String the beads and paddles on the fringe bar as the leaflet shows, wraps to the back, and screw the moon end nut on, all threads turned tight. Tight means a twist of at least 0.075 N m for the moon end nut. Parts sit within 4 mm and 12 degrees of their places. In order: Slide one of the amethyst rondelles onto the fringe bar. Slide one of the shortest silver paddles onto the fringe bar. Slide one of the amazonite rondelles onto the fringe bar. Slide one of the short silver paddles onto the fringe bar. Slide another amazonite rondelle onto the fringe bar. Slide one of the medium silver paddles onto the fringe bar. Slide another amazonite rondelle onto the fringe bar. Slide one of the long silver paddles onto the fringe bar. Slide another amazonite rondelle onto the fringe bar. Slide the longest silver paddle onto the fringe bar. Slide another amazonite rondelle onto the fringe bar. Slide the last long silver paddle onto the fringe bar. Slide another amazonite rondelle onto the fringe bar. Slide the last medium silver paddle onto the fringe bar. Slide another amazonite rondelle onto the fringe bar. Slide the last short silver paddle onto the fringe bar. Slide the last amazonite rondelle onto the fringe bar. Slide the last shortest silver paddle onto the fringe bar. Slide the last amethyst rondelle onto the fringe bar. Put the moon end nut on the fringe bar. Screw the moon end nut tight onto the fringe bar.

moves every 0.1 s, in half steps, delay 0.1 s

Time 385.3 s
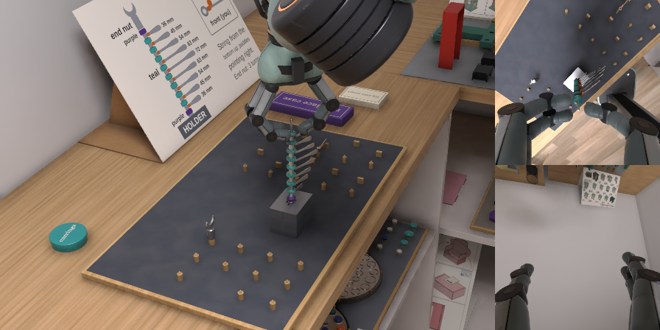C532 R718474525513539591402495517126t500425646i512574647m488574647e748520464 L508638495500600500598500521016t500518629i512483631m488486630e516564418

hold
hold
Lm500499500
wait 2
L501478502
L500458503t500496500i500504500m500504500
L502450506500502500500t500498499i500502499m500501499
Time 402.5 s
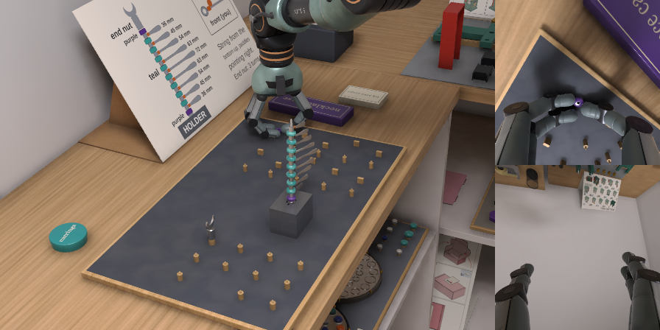C532 R718485526513539591402495517126t500425646i512574647m488574647e749531464 L505678566500600500599500512005t500513629i512489631m488493630e539584503

L500500497
hold
hold
R500494497 L500496497e500494500
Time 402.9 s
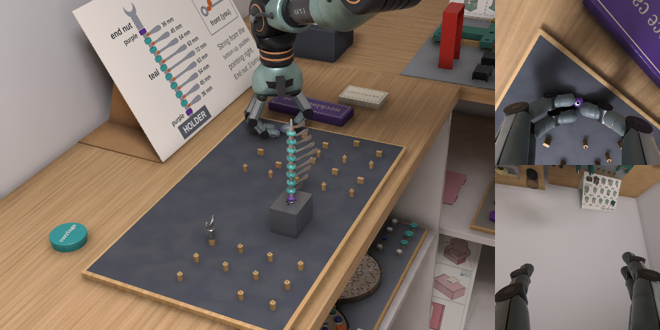C532 R718485526513539591402495517126t500425646i512574647m488574647e749531464 L506678566500600500599500513005t500512629i512489630m488493630e539584503

R500482497e500482500 L500482497e500482500
R499464496e499466498 L499464498e500466500
R499454496e498456497 L499452498e500456500
R499454496e500456500 L499454496e500454500
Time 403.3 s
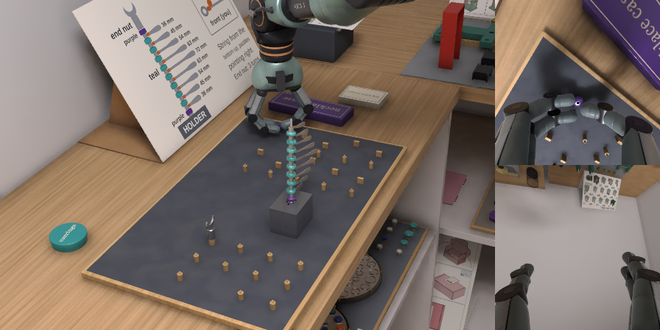C532 R718482526513539591402495517126t500425646i512574647m488574647e748528464 L506675566500600500599500512005t500512629i512489630m488493630e539581503

R499462496e502464506 L500462497e500458503
R499478496e502480506 L500478497e500474503
R499492498e501494502 Le500490503
Re499500498
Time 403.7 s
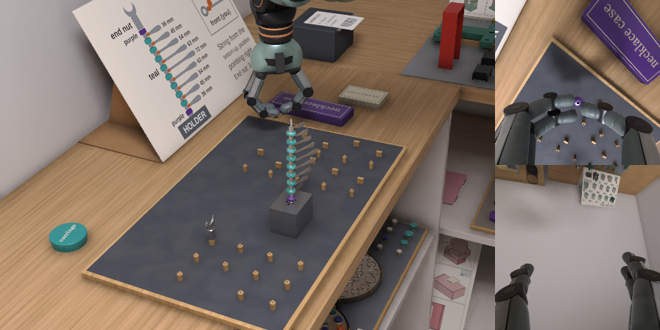C532 R718474526513539591402495517126t500425646i512574647m488574647e749520464 L506667566500600500599500513005t500512629i512489630m488493630e539573503

hold
L499498498
hold
L500484493
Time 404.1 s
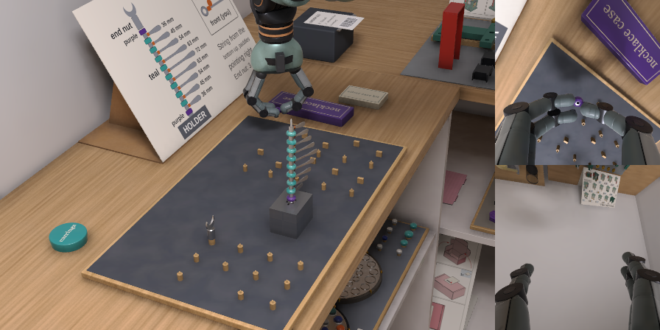C532 R718474526513539591402495517126t500425646i512574647m488574647e749520464 L506667566500600500599500513005t500512629i512489630m488493630e539573503

L500466486500498500500
L501454467
R501498494 L502448452500498500500
L504448436500498500500
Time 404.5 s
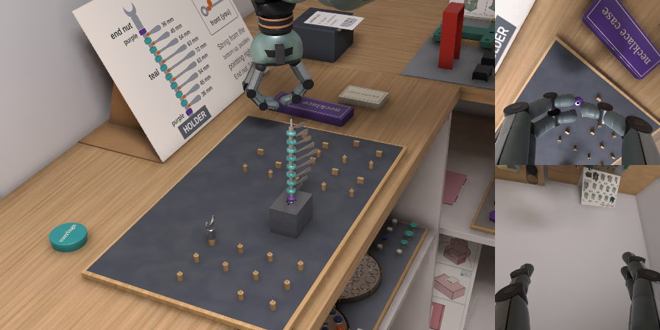C532 R718474526513539591402495517126t500425646i512574647m488574647e749520464 L505663564500600500599500513005t500512629i512489630m488493630e540579495

L503450429
L503452424499496498500
L503454424
L503454422
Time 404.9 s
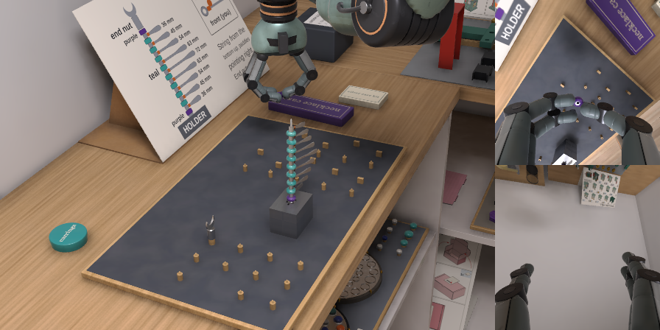C532 R718474526513539591402495517126t500425646i512574647m488574647e749520464 L506652551499600501599501514005t500512629i512489630m488493630e541587478

L503456422499498498500
L502456423499496498500
L500456421
L503458422500498500500
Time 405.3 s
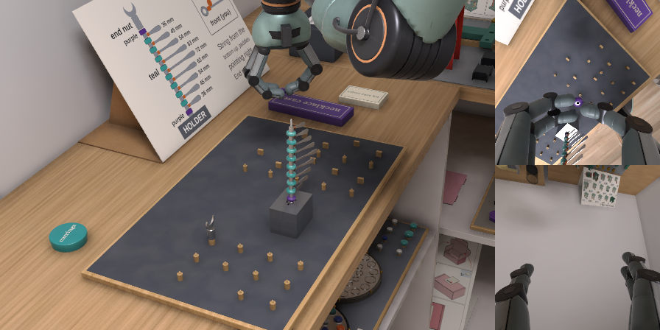C532 R718474526513539591402495517126t500425646i512574647m488574647e749520464 L507641533500600500599500517005t500512629i512489630m488493630e537589460

L503460422500496500500
L504464419
L503470417499498498500
L503476417499498498500
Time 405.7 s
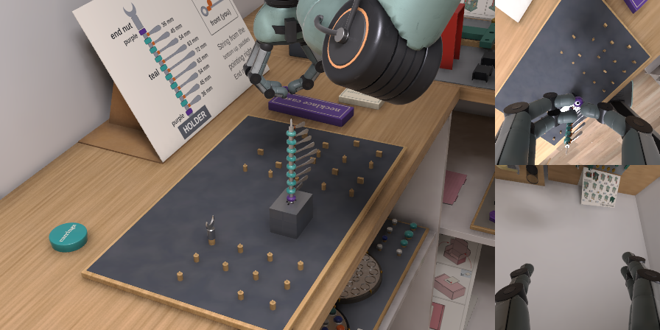C532 R718474526513539591402495517126t500425646i512574647m488574647e749520464 L507634519499600501598501519005t500512629i512489630m488493630e528583440

L503482414499496498500
L504492423
L504498443
L502502464
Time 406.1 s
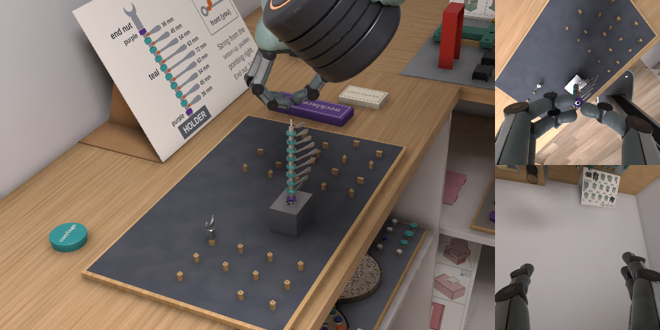C532 R718474525513539591402495517126t500425646i512574647m488574647e749520464 L508630500499600500598501521005t500512629i512489630m488492630e513563421

L502504486
hold
L500502500
hold
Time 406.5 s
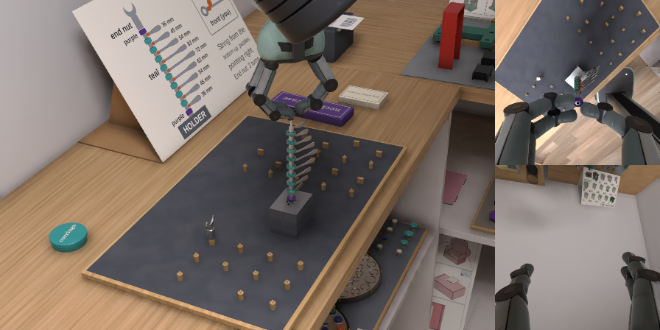C532 R718474525513539591402495517126t500425646i512574647m488574647e749520464 L509630495500600500598500521005t500512629i512489630m488493630e508554418

hold
hold
L501506502
L501516502
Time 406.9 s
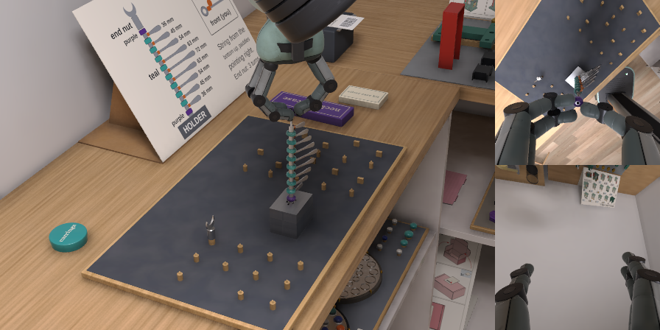C532 R718474525513539591402495517126t500425646i512574647m488574647e749520464 L508630495500600500598500521005t500512629i512489630m488493630e507554418

L501520502
L501518502
L500512500
hold
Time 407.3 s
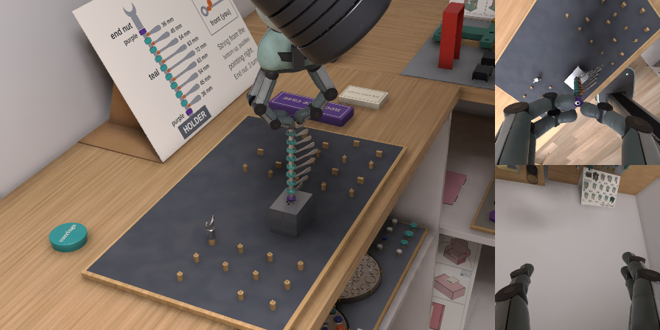C532 R718474525513539591402495517126t500425646i512574647m488574647e749520464 L508634495500600500598500521005t500512629i512489630m488493630e512560417

hold
L500500500
hold
hold
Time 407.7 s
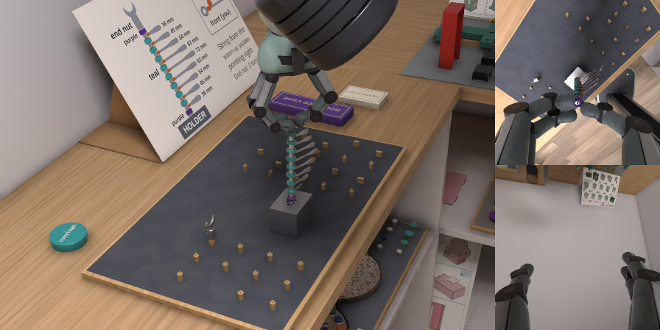C532 R718474525513539591402495517126t500425646i512574647m488574647e749520464 L508635495500600500598500521005t500512629i512489630m488493630e513560417

hold
hold
L501500502
hold
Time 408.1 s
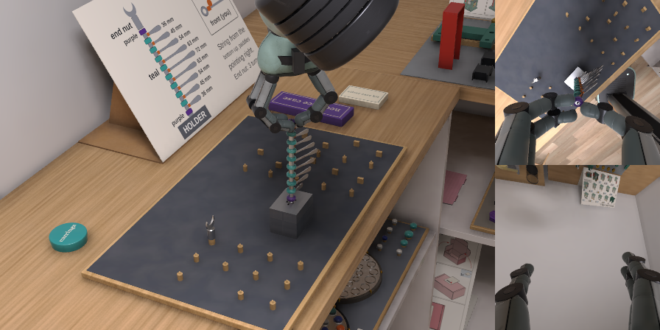C532 R718474525513539591402495517126t500425646i512574647m488574647e749520464 L508635495500600500598500521005t500512629i512489630m488493630e513560417

hold
L501498502
hold
hold
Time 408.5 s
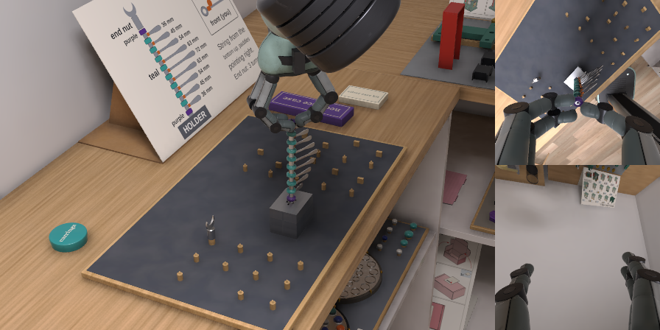C532 R718474525513539591402495517126t500425646i512574647m488574647e749520464 L509635495500600500598500521005t500512629i512489630m488492630e513561417

Lt500499500
Li500501500
Lt500501500i500499500m500499500
Lt500503500i500498500m500497500
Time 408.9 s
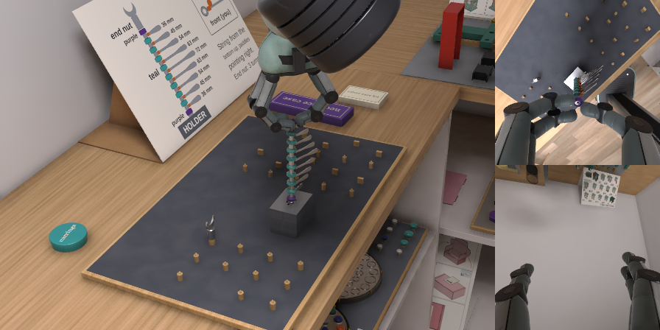C532 R718474525513539591402495517126t500425646i512574647m488574647e749520464 L509635495500600500598500521005t500512629i512489630m488493630e513561417

Lt500504500i500496500m500496500
Lt500505500i500495500m500493500
Lm500493501
Lt500502500i500498500
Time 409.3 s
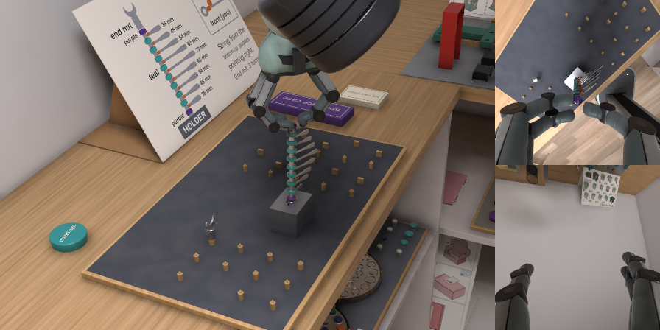C532 R718474525513539591402495517126t500425646i512574647m488574647e749520464 L509635495500600500598500521012t500516629i512485631m488489630e513561417

hold
hold
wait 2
L500482500
L497466502
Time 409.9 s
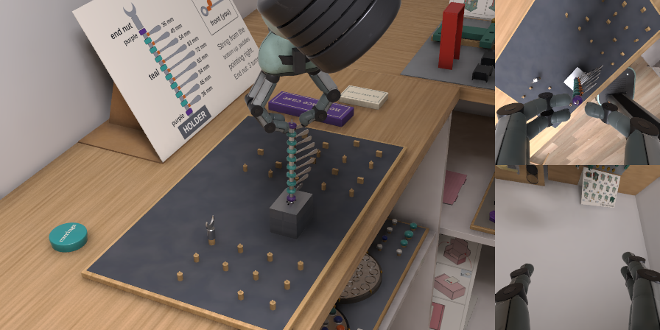C532 R718474525513539591402495517126t500425646i512574647m488574647e749520464 L509635495500600500598500521018t500518629i512483631m488484630e513561417

L485464503500504500500
L471476504500510500500
L445492505500522500500
L426508506499530498500
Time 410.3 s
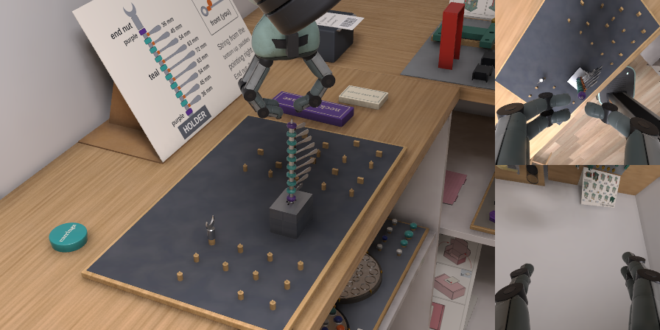C532 R718474525513539591402495517126t500425646i512574647m488574647e749520464 L506629495500600500598500518018t500518629i512483631m488484630e505551419

L421524500500536500500
L429538489500538500500
L436554479500538500500
L444568473500536500500
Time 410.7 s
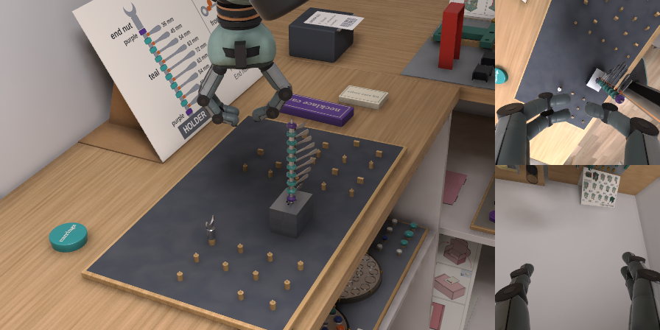C532 R718474526513539591402495517126t500425646i512574647m488574647e749520464 L492632496500600500600500497018t500518629i512483631m488484631e503551421

L454582469501536502500
L463588472501536502500
L474596474501532502500
L485592479500528503500
